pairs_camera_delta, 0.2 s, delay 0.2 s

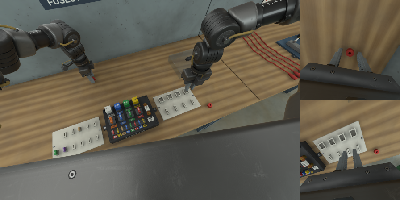R 195 -61 586, 0 48 88, 97 -20 11, 18. L -356 -137 733, 0 48 88, -32 -83 46, 46. Base. Camera 602, 0 -48 -88

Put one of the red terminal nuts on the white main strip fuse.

R: position x=+0 y=+0 z=+0 | L: position x=+0 y=+1 z=+2 | base forward=+0 left=+0 turn_left=+0.0
